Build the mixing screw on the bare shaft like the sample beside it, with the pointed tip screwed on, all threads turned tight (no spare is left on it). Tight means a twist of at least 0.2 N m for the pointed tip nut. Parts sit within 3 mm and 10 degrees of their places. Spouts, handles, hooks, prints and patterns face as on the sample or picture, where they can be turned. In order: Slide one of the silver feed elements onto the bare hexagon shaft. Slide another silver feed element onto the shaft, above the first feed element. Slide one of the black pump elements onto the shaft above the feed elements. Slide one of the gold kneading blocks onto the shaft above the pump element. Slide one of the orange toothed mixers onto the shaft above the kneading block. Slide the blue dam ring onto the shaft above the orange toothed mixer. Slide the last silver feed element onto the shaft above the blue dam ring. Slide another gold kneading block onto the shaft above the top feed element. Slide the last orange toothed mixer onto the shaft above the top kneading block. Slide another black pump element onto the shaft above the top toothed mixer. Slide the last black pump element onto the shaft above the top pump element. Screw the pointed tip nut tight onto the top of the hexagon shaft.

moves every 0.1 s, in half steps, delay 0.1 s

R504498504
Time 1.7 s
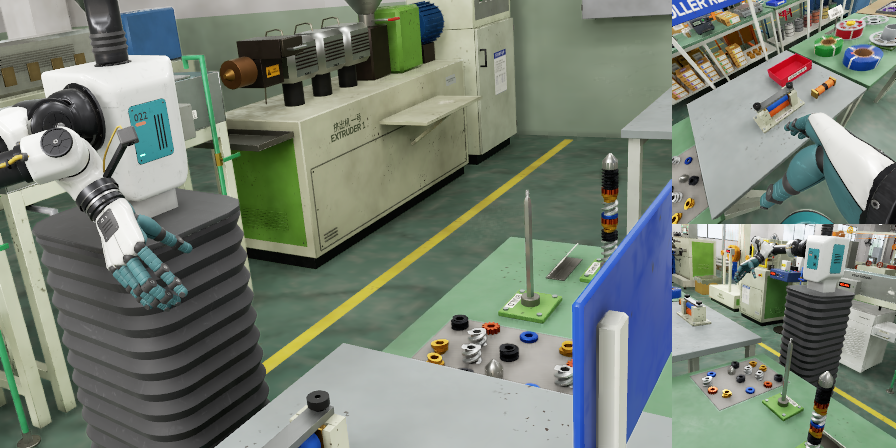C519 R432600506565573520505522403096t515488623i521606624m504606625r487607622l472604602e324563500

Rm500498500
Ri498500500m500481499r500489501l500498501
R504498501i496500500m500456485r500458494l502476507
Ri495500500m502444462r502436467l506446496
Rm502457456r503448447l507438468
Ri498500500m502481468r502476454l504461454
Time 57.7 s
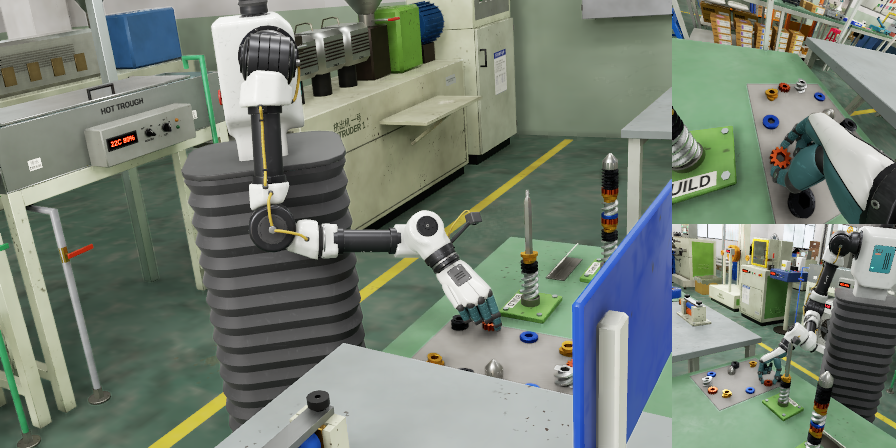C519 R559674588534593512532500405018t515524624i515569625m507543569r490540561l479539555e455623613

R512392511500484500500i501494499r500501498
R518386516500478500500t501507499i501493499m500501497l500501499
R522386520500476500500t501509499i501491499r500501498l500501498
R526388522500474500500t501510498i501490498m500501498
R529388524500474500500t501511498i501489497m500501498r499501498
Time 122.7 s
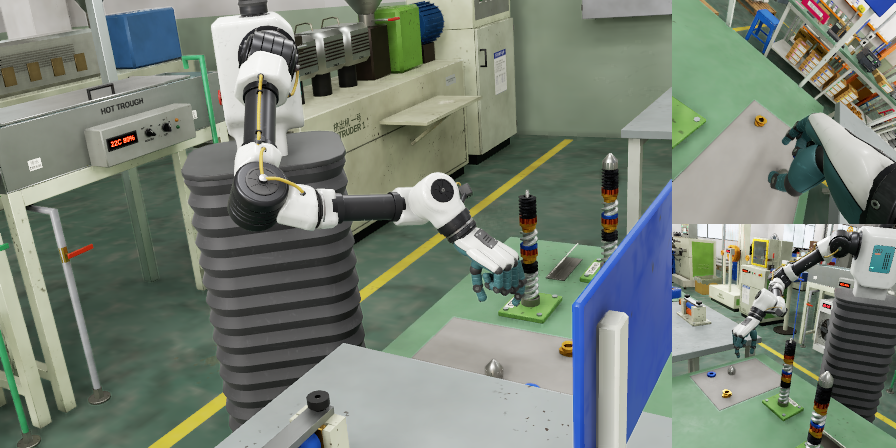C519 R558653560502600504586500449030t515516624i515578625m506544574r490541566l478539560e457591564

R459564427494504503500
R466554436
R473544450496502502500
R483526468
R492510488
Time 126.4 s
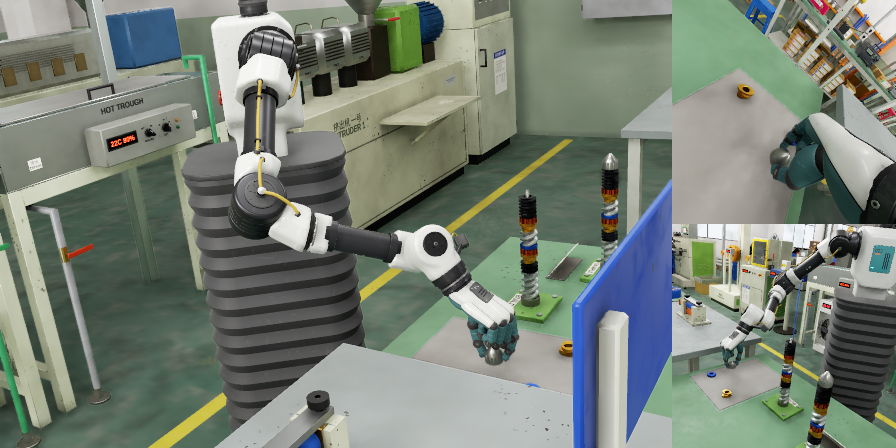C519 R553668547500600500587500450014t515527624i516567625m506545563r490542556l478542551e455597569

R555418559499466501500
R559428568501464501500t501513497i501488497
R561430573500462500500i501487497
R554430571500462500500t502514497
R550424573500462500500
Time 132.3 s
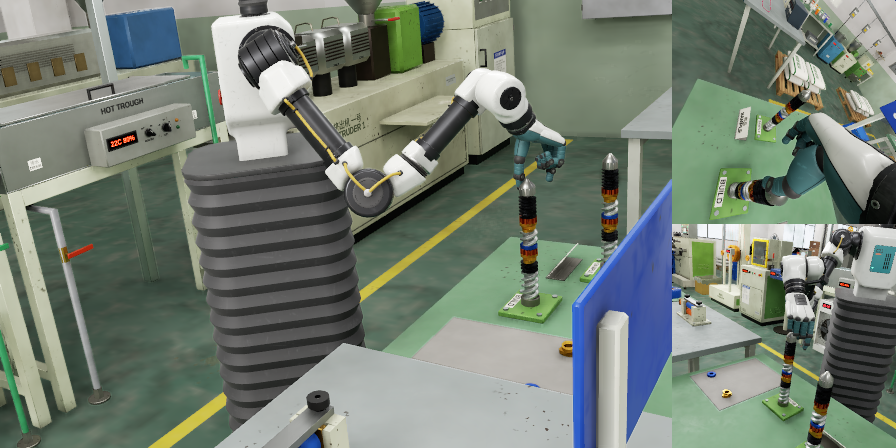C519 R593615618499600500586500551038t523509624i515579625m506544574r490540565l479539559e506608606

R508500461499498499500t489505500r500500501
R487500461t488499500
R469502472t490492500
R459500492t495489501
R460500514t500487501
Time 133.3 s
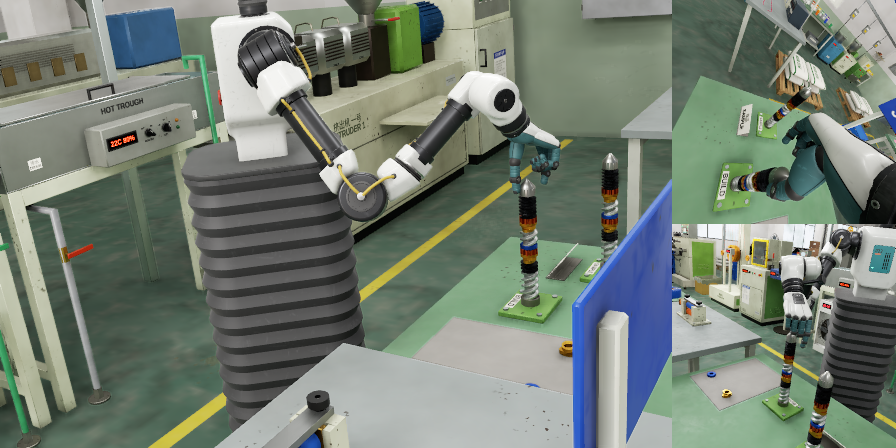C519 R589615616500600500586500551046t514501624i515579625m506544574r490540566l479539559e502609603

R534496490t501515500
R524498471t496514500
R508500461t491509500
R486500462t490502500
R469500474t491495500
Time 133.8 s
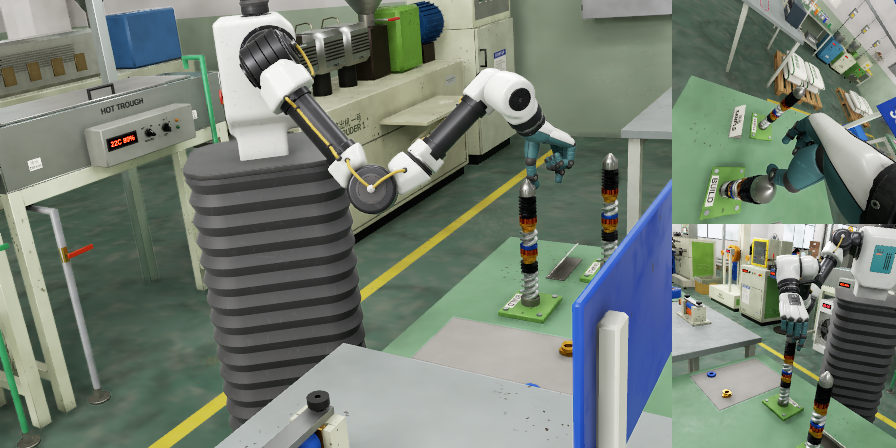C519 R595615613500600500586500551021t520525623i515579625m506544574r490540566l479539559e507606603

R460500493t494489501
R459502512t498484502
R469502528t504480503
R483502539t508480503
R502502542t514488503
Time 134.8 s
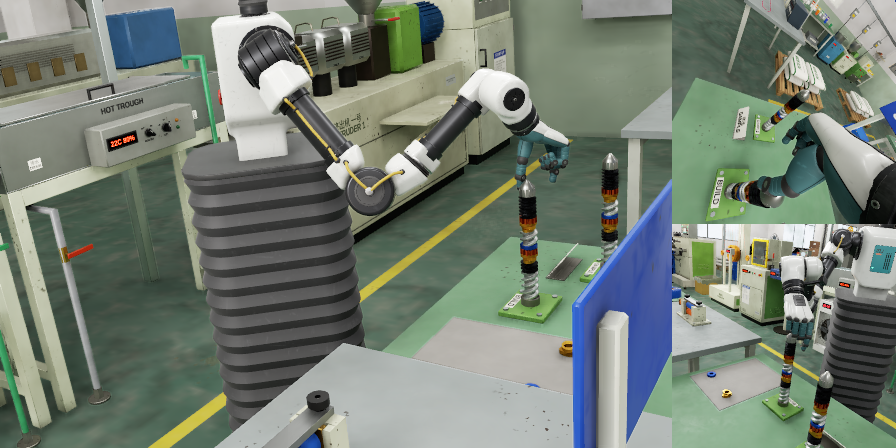C519 R594615617500600500586500551039t529507624i515579625m506544574r490540566l479539559e507608606

R489500462t493507500
R471502470t490498501
R453504481t488491501
R444506489t487482502
R454508490t484473503
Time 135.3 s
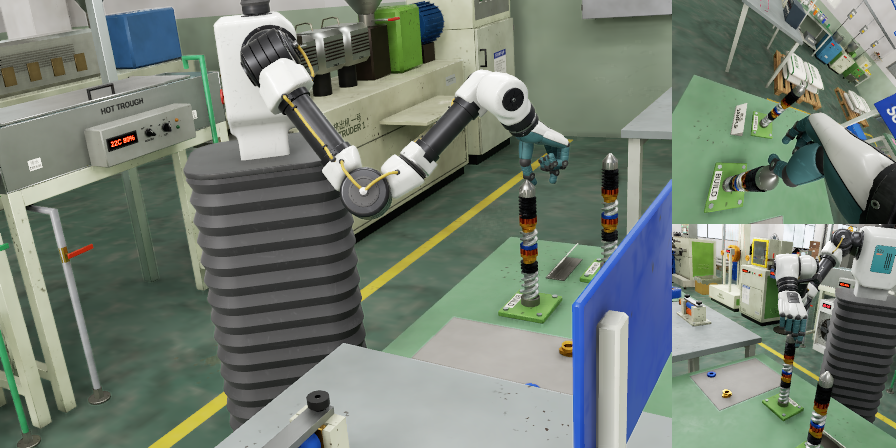C519 R591614613501600500586499551008t525539620i515579625m506544574r490540566l479539559e503606598

Rt482466503
Rt480459504
Rt477459501
hold
Rt504506501
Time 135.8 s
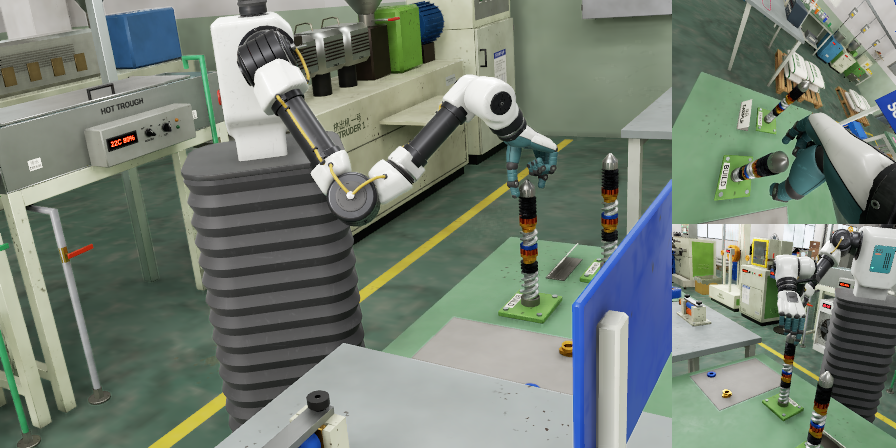C519 R586616610500600500586500551049t504498622i515579625m506544574r490540566l479539559e498607594

Rt511515503
Rt511516502
R496494507
R497496506
R497496506t500501500
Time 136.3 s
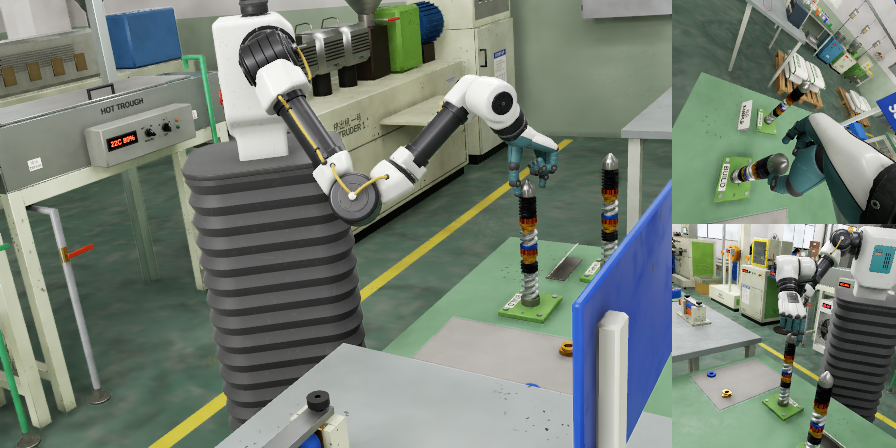C519 R586615611500600500586500551033t515514624i515579625m506544574r490540566l479539559e498607595

hold
hold
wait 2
R500498508t501501500
R502498513
R502496515t501502500
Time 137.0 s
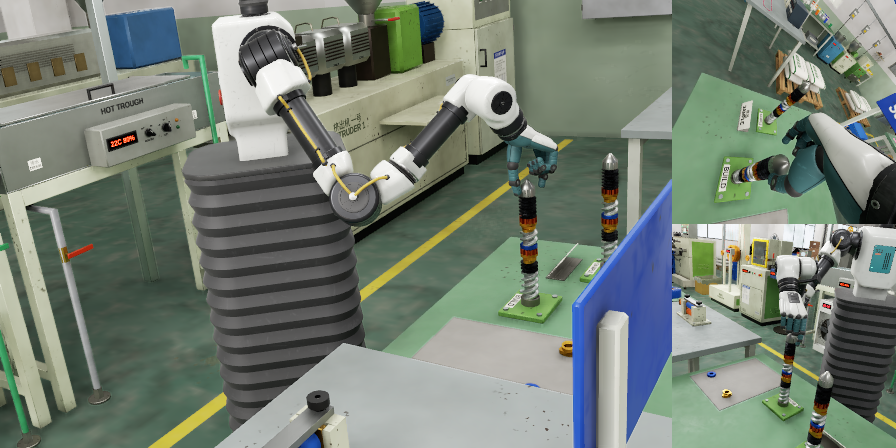C519 R586615612500600500586500551033t514513624i515579625m506544574r490540566l479539559e499608596

R502496515
R502496513t500504500
R505498513
R506498511t499505500
R508498512
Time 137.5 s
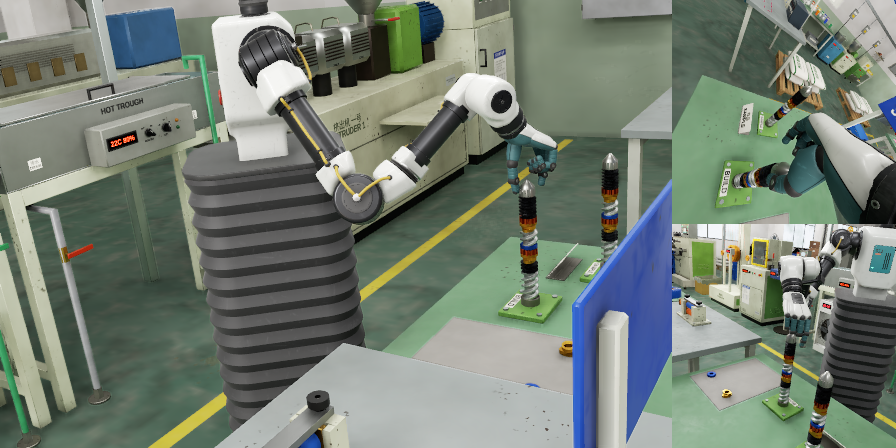C519 R587615615500600500586500551035t516512624i515579625m506544574r490540566l479539559e500609600

R508496512t498506500
R509496514t498507500
R510496509t497507500
R510498509
R510498507
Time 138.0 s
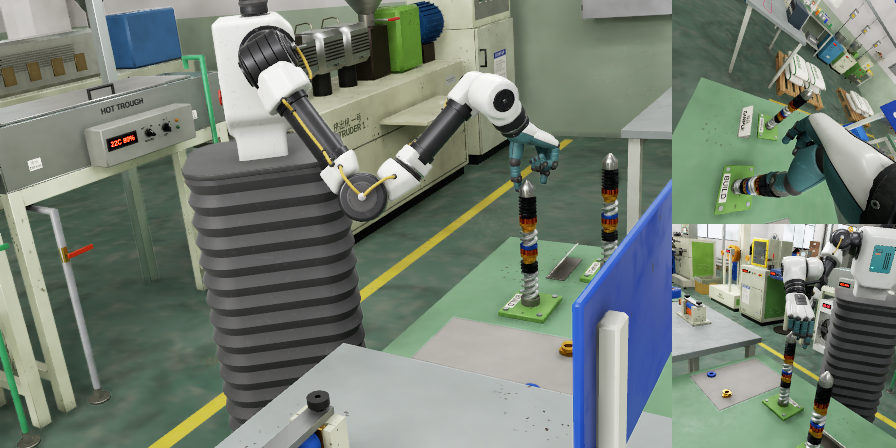C519 R589615618500600500586500551031t517515625i515579625m506544574r490540566l479539559e503610605

R510498504t496501500
R510496501
R510498501t496498499
R510498498t496497499
R510498498t497495499
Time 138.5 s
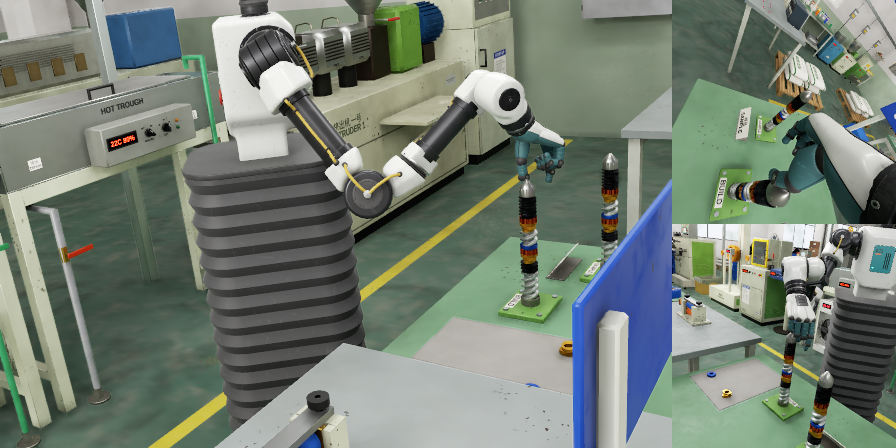C519 R592615619500600500586500551027t516519624i515579625m506544574r490540566l479539559e506609607

R508496494t496495500
R508496491t496494500
R507498490t496494500
R502498489t496493500
R501498487t496492500
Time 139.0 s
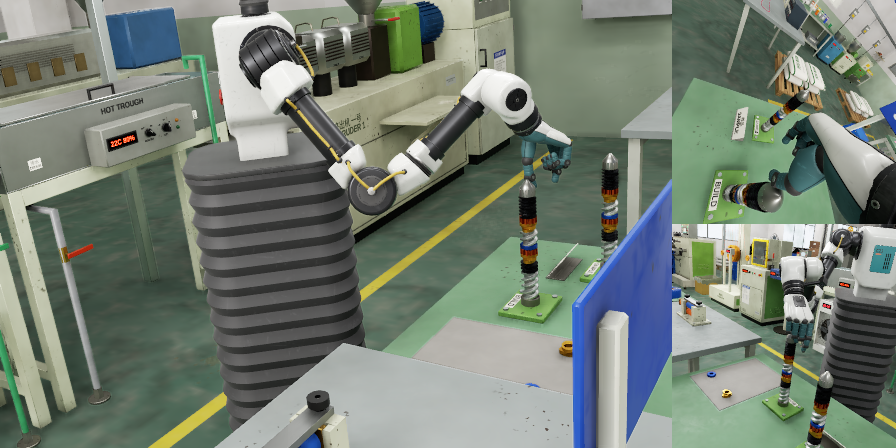C519 R595615617500600500586500551028t515518624i515579625m506544574r490540566l479539559e507608607

R499498486
R497500486t496490500
R492500488t497489501
R490500488t499488501
R488500489t501487501
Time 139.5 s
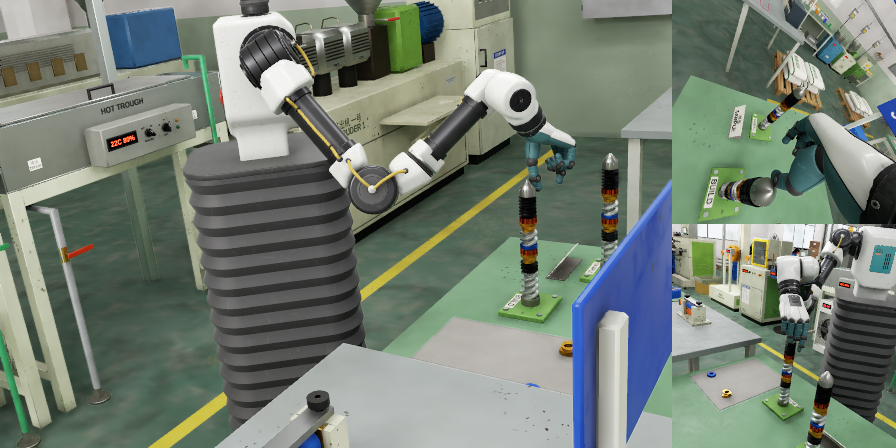C519 R596615614500600500586500551027t511519624i515579625m506544574r490540566l479539559e507606604

R484500491t503486501
R484500494t505487500
R483498498t508489500
R483498501t510492500
R482498502t511497500
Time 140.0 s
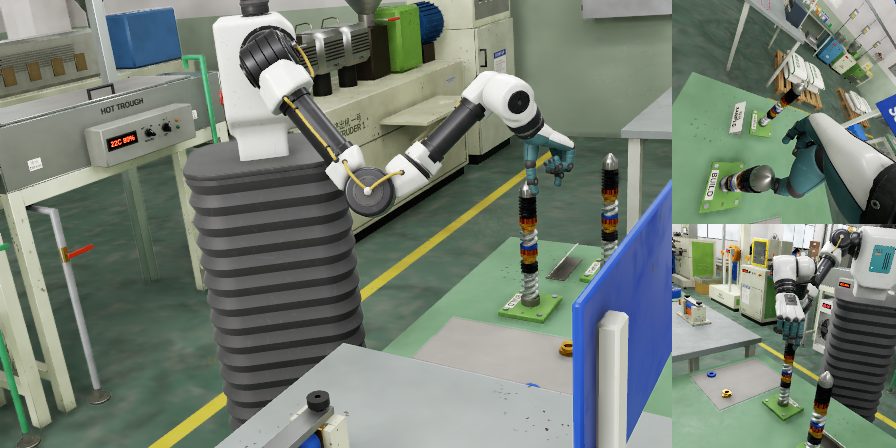C519 R593615611500600500586500551040t508507624i515579625m506544574r490540566l479539559e505606600

R485498505t511501501
R485498508t510505501
R486498509t508508501
R486496509t507511500
R489496512t505512500
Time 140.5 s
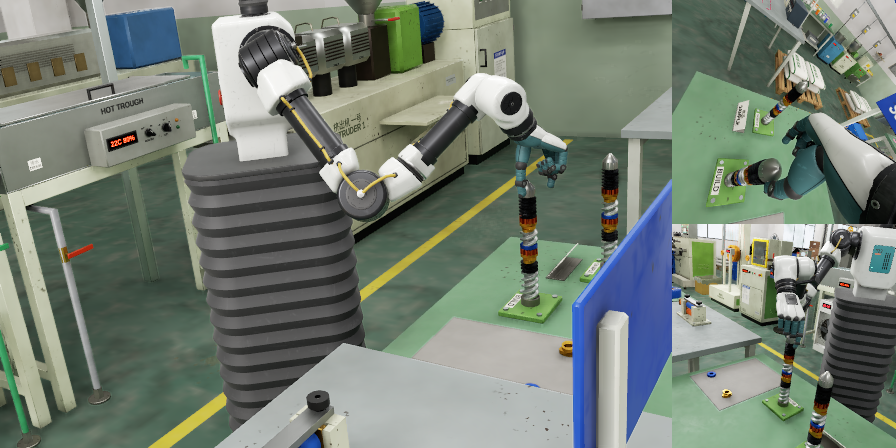C519 R590616611500600500586500551043t517504624i515579625m506544574r490540566l479539559e502607598

R491496513t503513500
R492496514t502514500
R494496516t500514499
R496496516t499514499
R499496516t497513499
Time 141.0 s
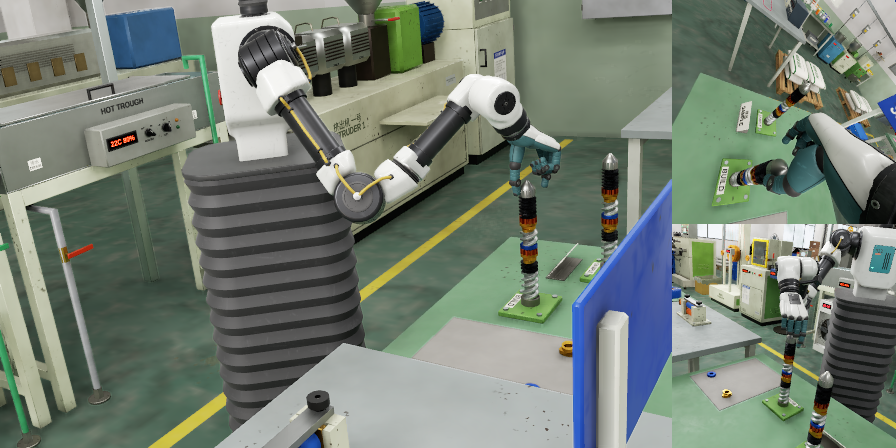C519 R588616613500600500586500551035t520511624i515579625m506544574r490540566l479539559e501609599

R502496515t496511499
R505496515t495510499
R506496514t494508499
R508496512t494505499
R509496511t494503499
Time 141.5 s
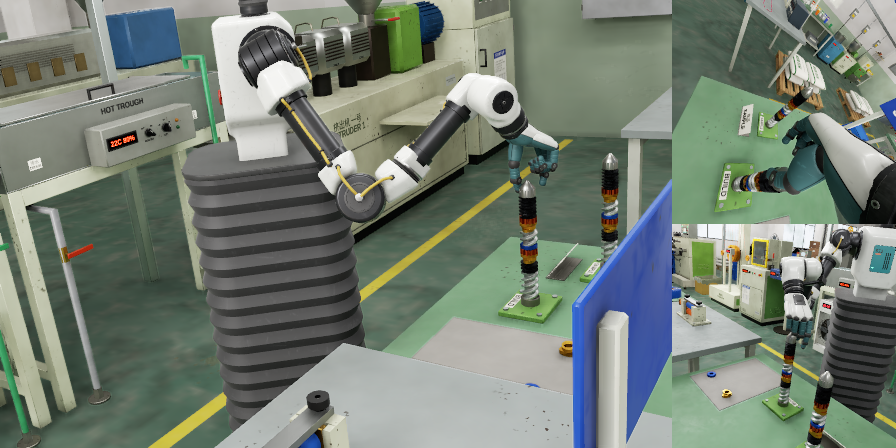C519 R588616617500600500586500551027t519520624i515579625m506544574r490540566l479539559e502610603

R507496510t494500500
R509496508t494498500
R510496504t494496500
R510496504t495495500
R510496501t495495500
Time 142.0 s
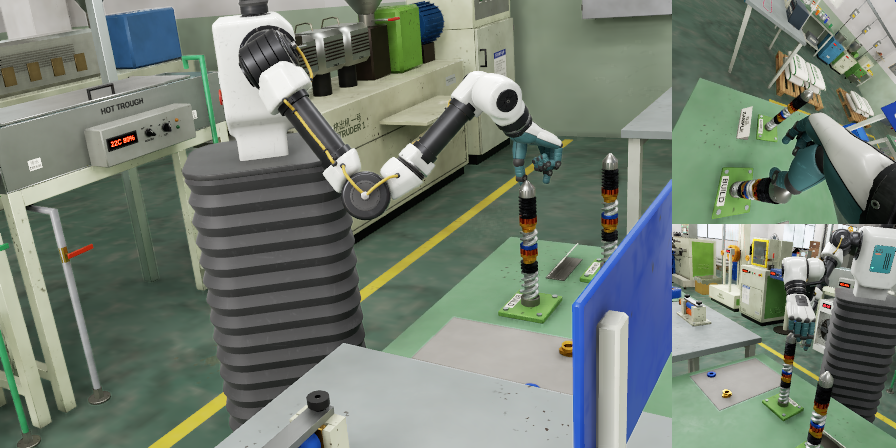C519 R591616618500600500586500551026t516521624i515579625m506544574r490540566l479539559e504609606

R510498498t495494500
R511498497t495494500
R508498494
R508498491t496493500
R507498490
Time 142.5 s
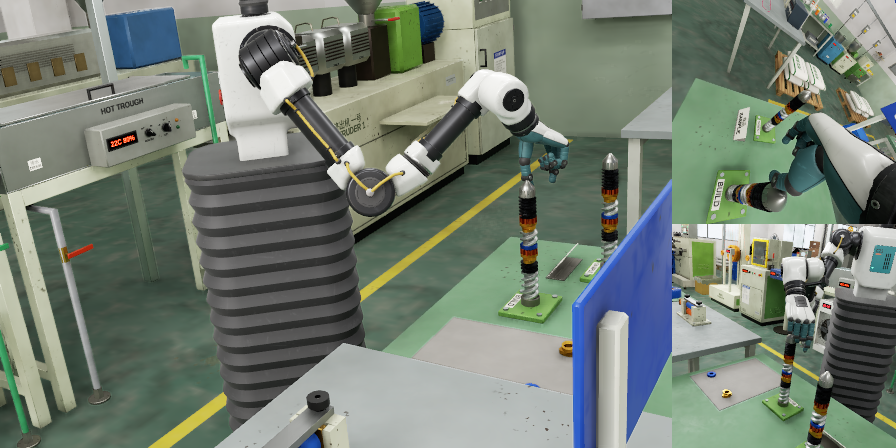C519 R594615618500600500586500551029t515518624i515579625m506544574r490540566l479539559e507608608

R504498487t496492501
R501498487
R498498487t496491500
R495498487t497489500
R494500486
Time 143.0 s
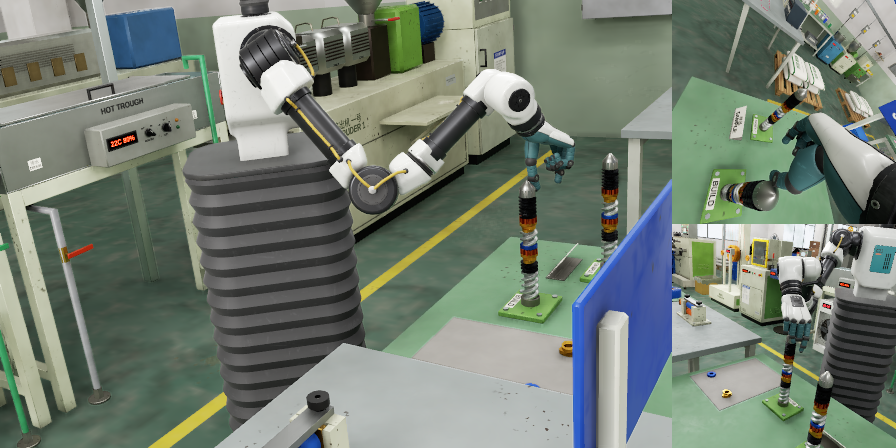C519 R596615616500600500586500551028t513518625i515579625m506544574r490540566l479539559e508607606

R491500486t499487500
R487500488t500486500
R485500489
R483500492t504484500
R483500495
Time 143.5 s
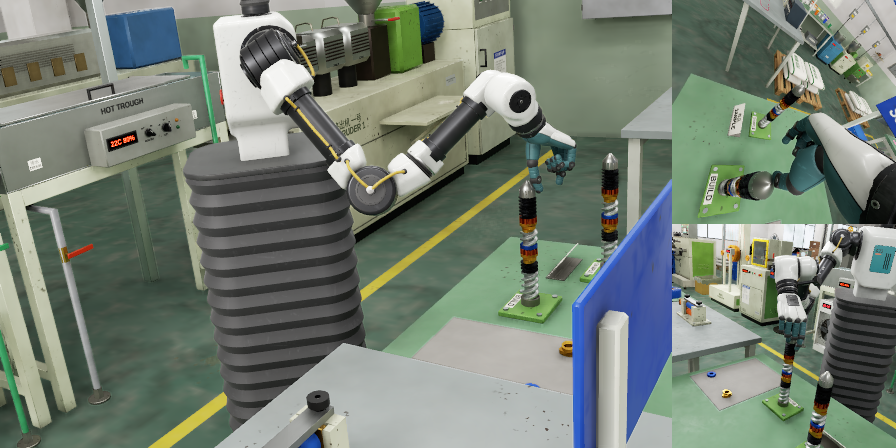C519 R595615612500600500586500551029t509518624i515579625m506544574r490540566l479539559e506606602

R482500499t508487500
R480500501t509487500
R479498502t511488500
R499496504500500500500t513488501
Rt514495501
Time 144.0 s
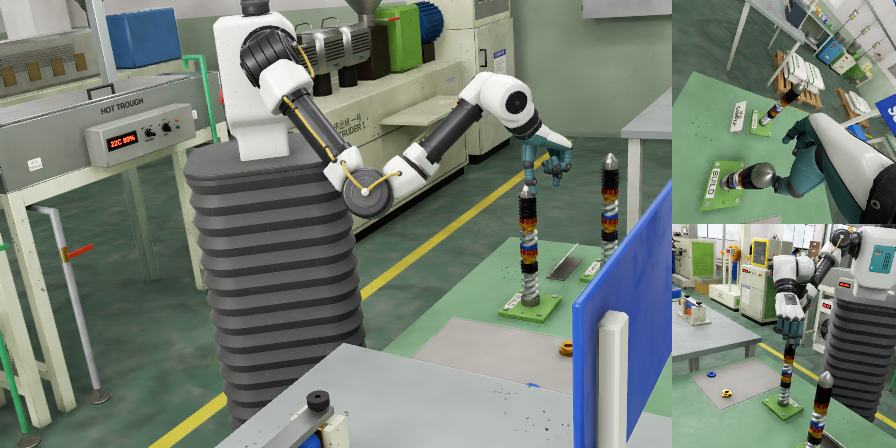C519 R592615610500600500586500552043t511504624i515579625m506544574r490540566l479539559e504606599

Rt509503501
Rt507508501
Rt507512501
Rt506515500
Rt506518500
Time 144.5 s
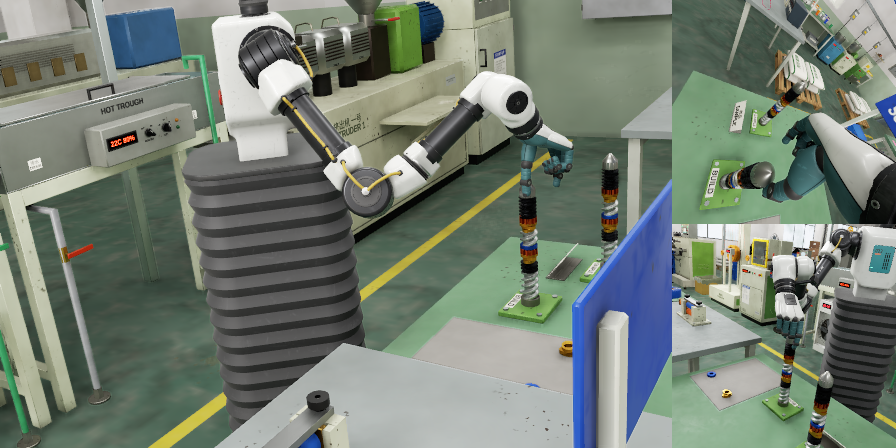C519 R593615610500600499585500552047t516499624i515579625m506544574r490540566l479539559e505606600

Rt505520500
Rt505521499
Rt505523499
Rt505525499
Rt506525498
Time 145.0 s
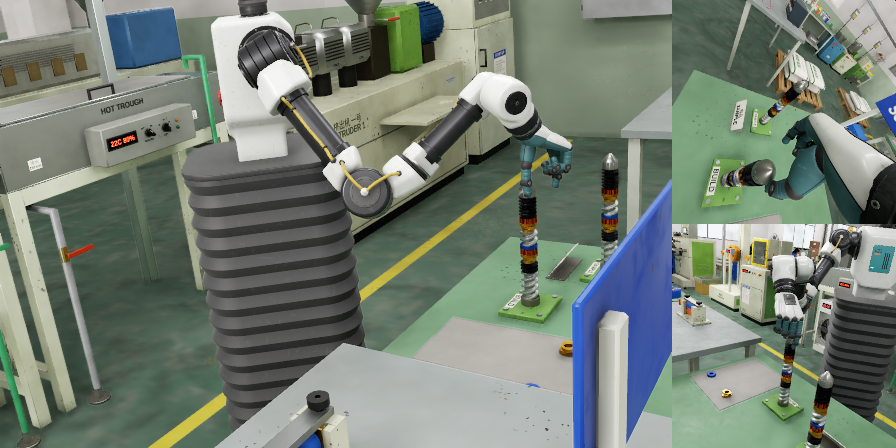C519 R593616610500600499585500552041t514505624i515579625m506544574r490540566l479539559e505606600

R505494513t506526498
Rt507526497
R503494511t508525497
R486496501t510520497
R468498487t510509499
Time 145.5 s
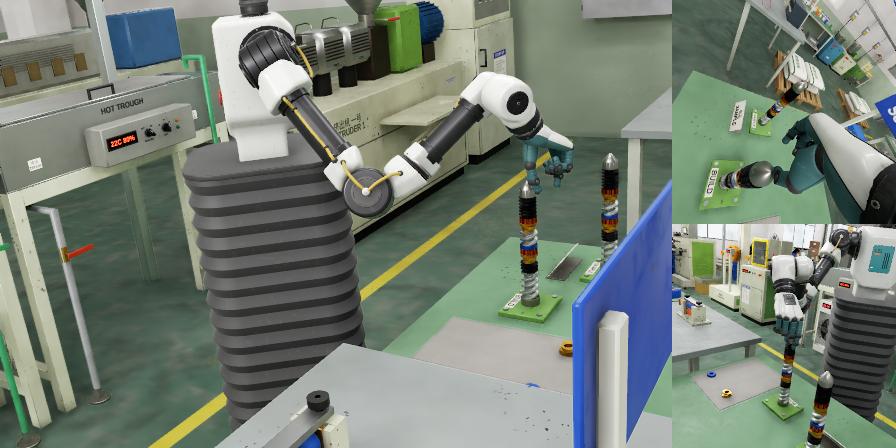C519 R594615610501600499585500552017t515529622i515579625m506544574r490540566l479539559e505606600

R461500489t506497501
R462498503t505490503i500497500
R462500514t505481506
R461500519t504487507i499495500
R464498516t505486508i500495500
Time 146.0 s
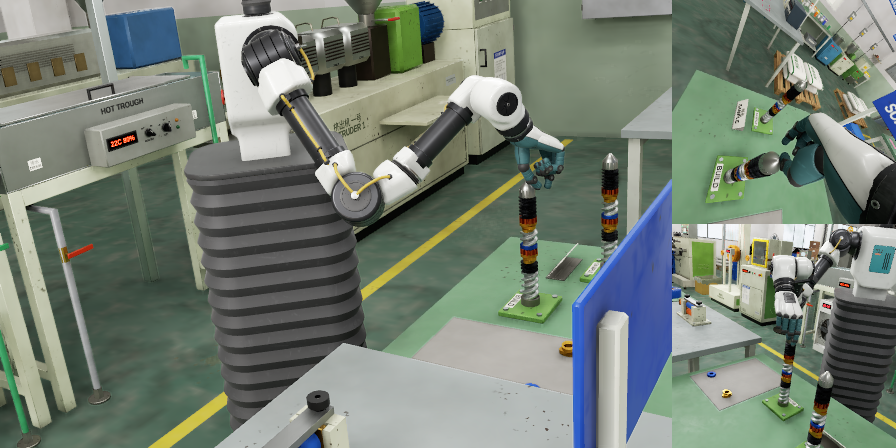C519 R589615609502600499586499551000t510546617i515577625m506544574r490540566l479539559e499606593

Rt508486508i500495500
R478504509t510488507i500495500
Rt512490507i500495500
Rt513492506i500495500
Rt514494506i500495500
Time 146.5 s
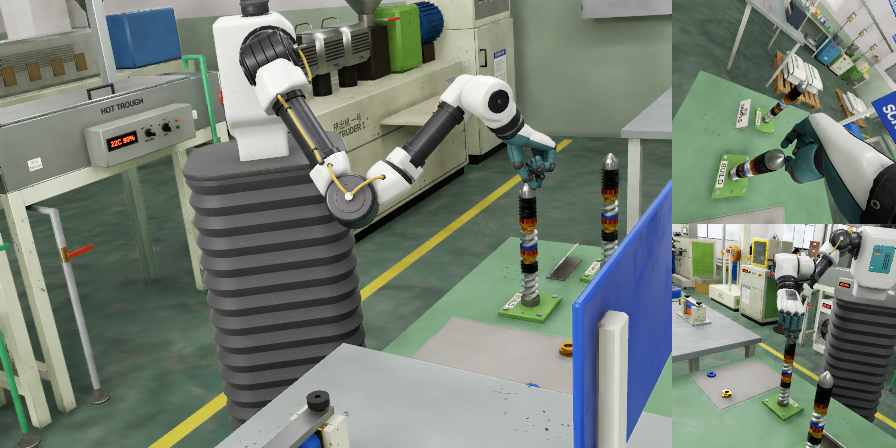C519 R585614609502600499586499552000t501547619i515569625m506544574r490540566l479539559e497607592

Rt514495505i500495500
Rt514496505i500495500
Ri500495500
Rt515503501i501490497r500500499
Rt516519492i504475489m500500497r500500497l500501498
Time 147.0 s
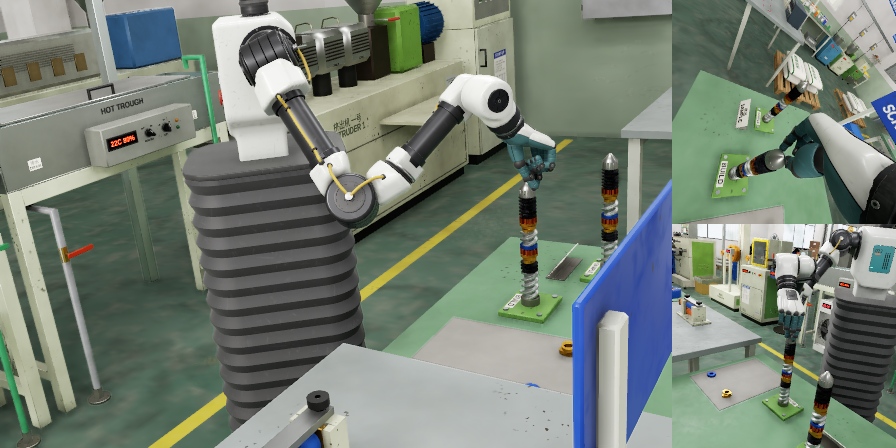C519 R585614609502600499586499551000t500547621i515564626m506544574r490540566l479539559e497607592

R491510510503510503500t519532482i508463480l501500497
R491510510503526503500t518528485i507468484m500500497r500500497l501501497
R486508506500536503500t515518491i505477489m500500497r500500497l501501498
R484506499499540504500t510509496i503487494m500500497r500500497l500500498
R486506495500540503500t510507497i502489495r500500497l500500498
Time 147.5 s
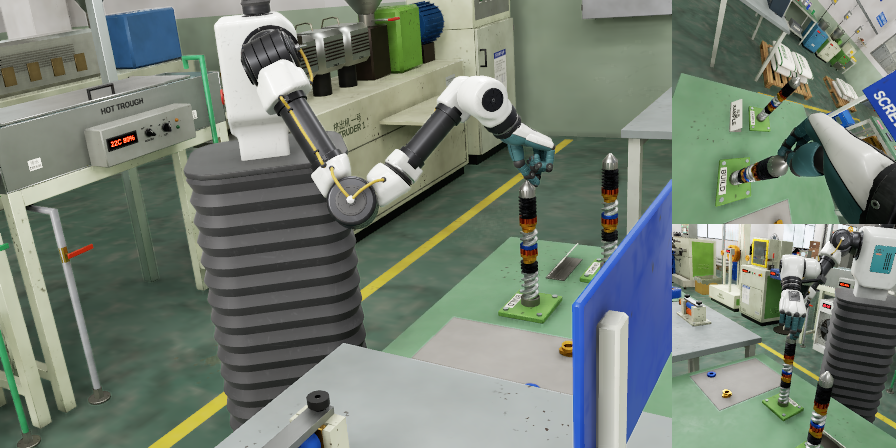C519 R586614612502600500594498535000t507557617i517553622m506547571r490540562l479540556e496610596

R486506495500540503500t508485508i498511504m500498500r500501500l500499500
R487508496499538504500t507493504i498500500m500496503r500500505l500499504
R488508495499538504500t508505498i501486494m500496501r500501503l500500503
R488510495499538504500t507500500i501488495m500498500r500501500l500501500
R487508493497536503500t507495503i500494498m500499499
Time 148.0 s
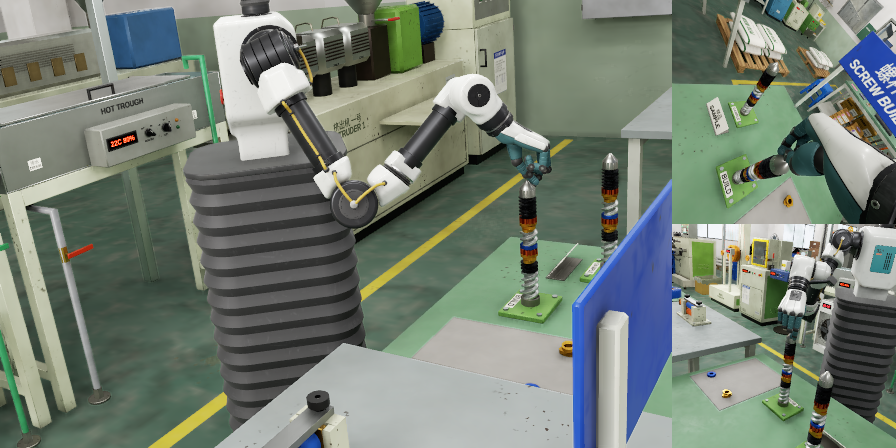C519 R586614612502600500600498499000t509558617i518555623m506546571r490541563l478540557e497615611

R487508493497534503500i499496499
R487508493499532504500i499496499
R486508495499532504500t506490505i499501500m500498500
R484508494499532504500t506490506
R484510496499530504500m500497500r500500501l501500501
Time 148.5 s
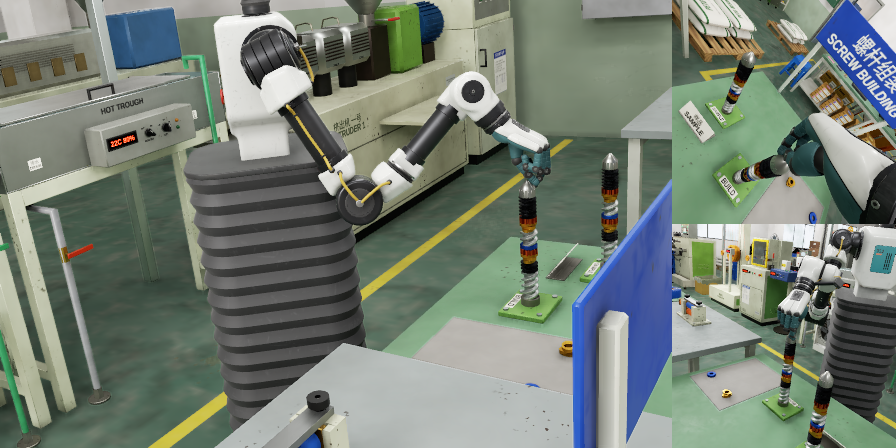C519 R586614611502600500597498475000t510558616i518556623m506547571r490541562l478540556e499616620

R484510496499532504500
R483510498500532503500i498499500
R483510498500532503500
R483510498499530504500
R482510499499530504500
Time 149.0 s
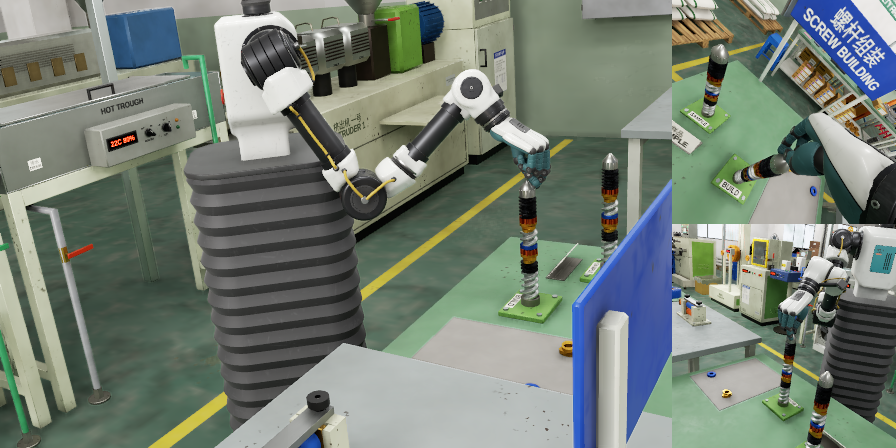C519 R586614610502600500587498451000t510559617i518558624m506546571r490541563l479540557e501615629

R482510502500532503500
R482510502500532503500
R482510502499532504500
R480510504500532506500
R480510504502526504500
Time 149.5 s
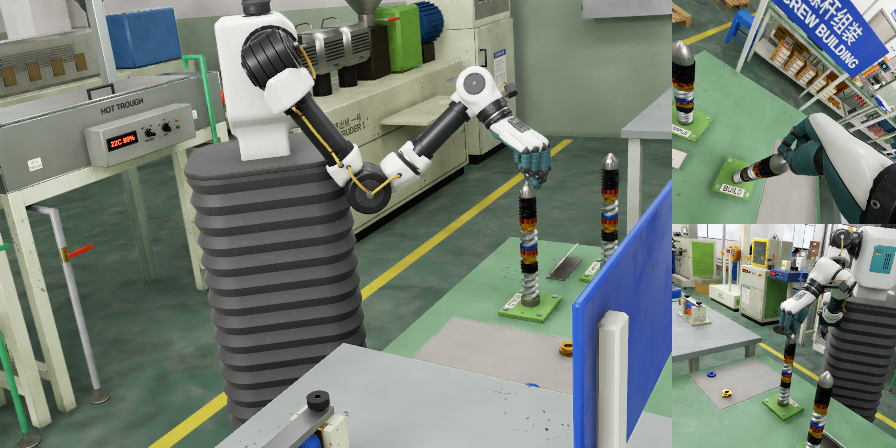C519 R586614610501600499569498428000t510559617i518559624m506546571r490541563l479540557e505613636

R482510505502518504500
R480510506500514503500
R480510506500512503500
R480510506502512504500
R480510506502512504500
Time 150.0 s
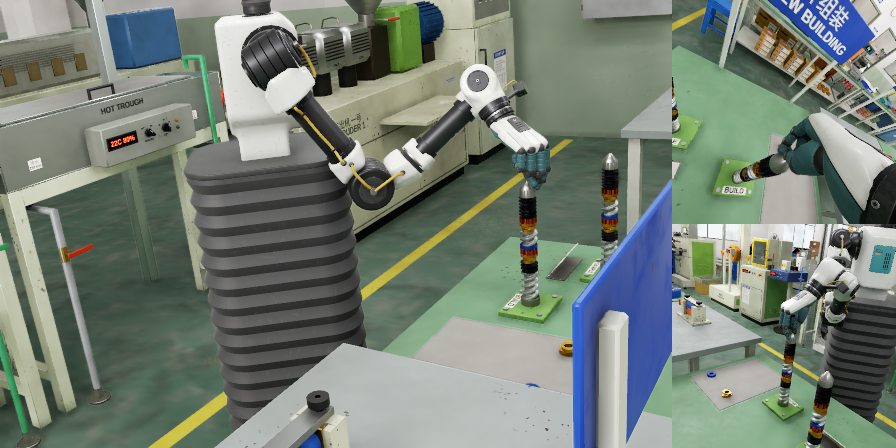C519 R586614610501600499561498421000t510559617i518559624m506547571r490541563l479540557e506613638

R482512508502516504500
R482512508500524503500
R482512508502530504500
R482512508502532504500
R481512509503532503500
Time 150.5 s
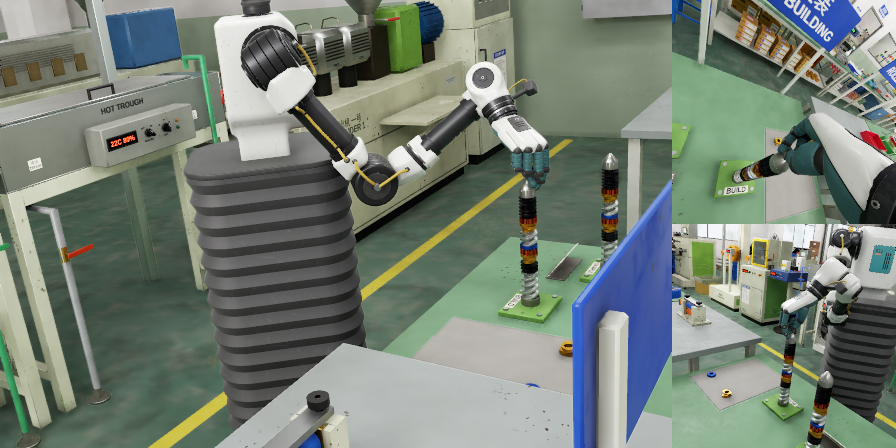C519 R586614609501600499546498411000t511559617i518559624m506547571r490541563l479540557e508611640

R481512509503530503500
R482512511502522504500
R482514511502512504500
hold
hold
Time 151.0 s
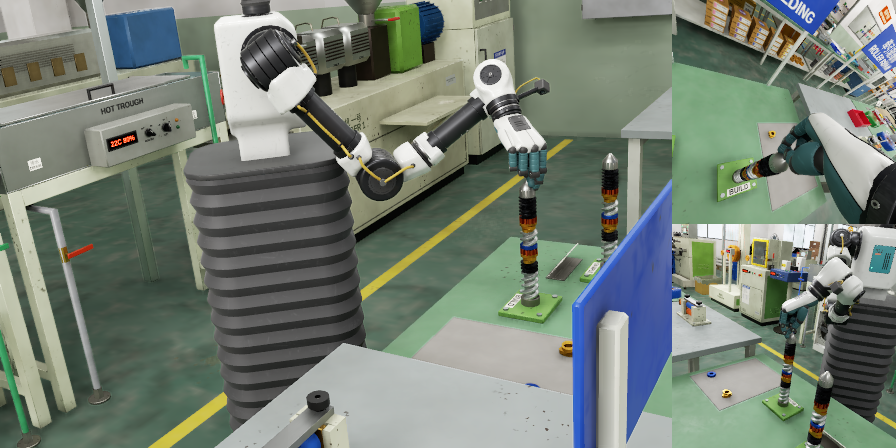C519 R586613609501600499530499404000t510559617i518559624m506547571r490541563l479540557e511609641

R497496503500500500500
hold
hold
Rt506494503i499498499
Rt506495503i499496499
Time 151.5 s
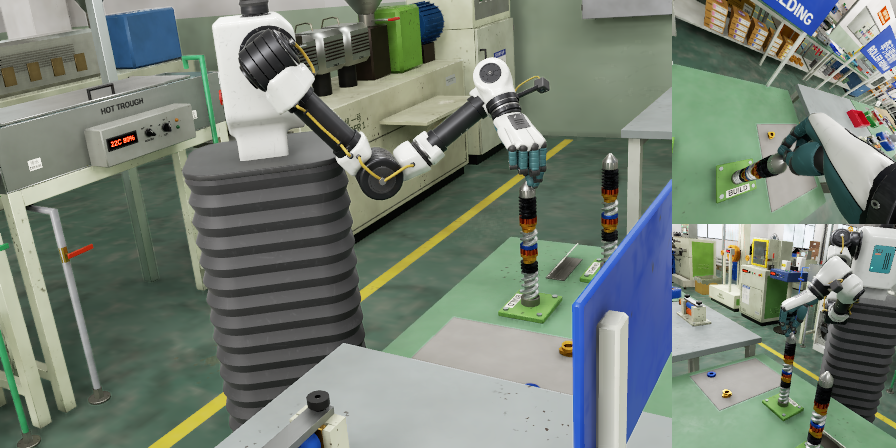C519 R586612609501600498530498405000t509556618i517557624m506546571r490541563l479540557e512608641

Rt507496503i500495499m500498499r499500499
R499496501500500500500t507497502i500495498l500500499
Rt507498501i501494498
Rt506500500m500499498r500500499
Rt506501499i501495499
Rt506502498i501495498m500499498
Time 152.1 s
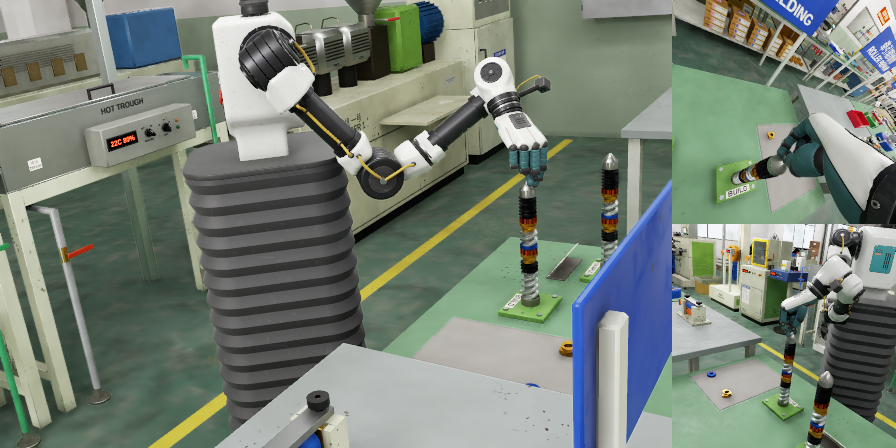C519 R586612608501600498530498405000t509555618i518553623m506545571r490541562l479540556e512608640

R499496501i502494498r500500499l500500499
Rt506503498i502494498m500499498
Rt505504498i502494498
Rt504506497i501494497
Rt504506496i501494497m500500498r500501499
R492506506t503500499i500498499m500499499r500501500
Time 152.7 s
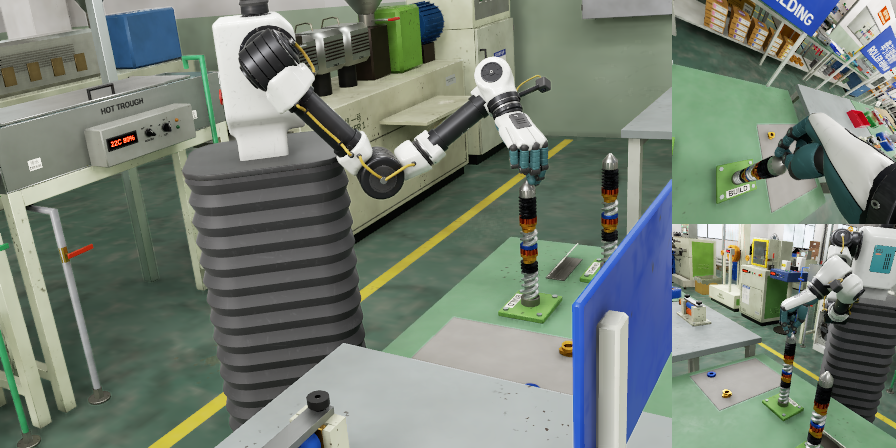C519 R587612608501600498530498405000t511554617i522550622m506544569r490541561l478540555e512608640

R482518513502500504500t502482504i498511503m500500502r500500502l500500502
R482518513t500465506i496525506m500499505r500501503l501498503
R485518513t499459507i496525505r500501503
Rt499451510i497519503m500499504r500500502l501499503
Rt498447511i498507500m500500502
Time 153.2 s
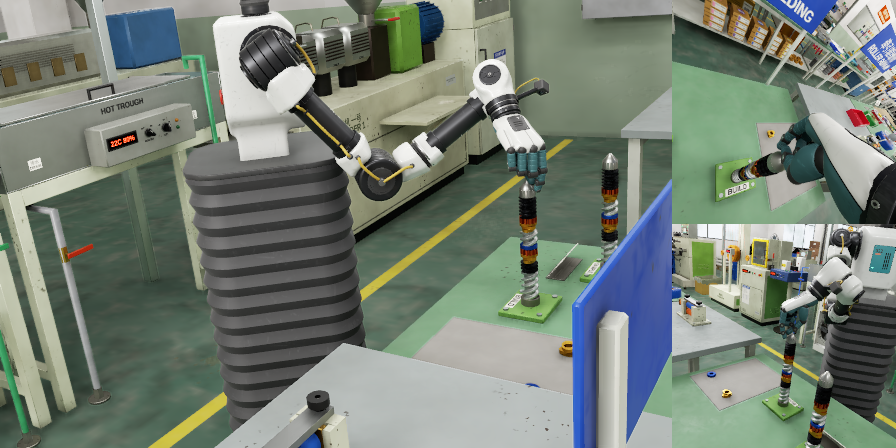C519 R585613608501600498529498404000t517554611i520570627m506543572r490542563l479539558e511609641

R489518517502500504500t496446511i498501499r500499501
Rt496443510i498499499r500499501
Rt495441508i498499499
Rt495440507r500499501
R488526525i499499499
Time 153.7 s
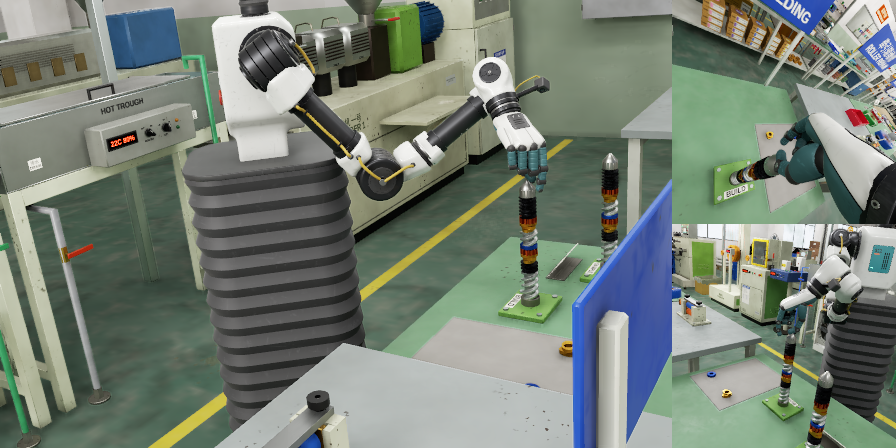C519 R585612607502600498528498404000t520545615i517576627m506543574r490541565l479539559e512608640

hold
R487528526503492506500t495442505
R487528526503484506500t496444505i499499499
R487528526503474506500t496444506
R487528526503466506500t496445506
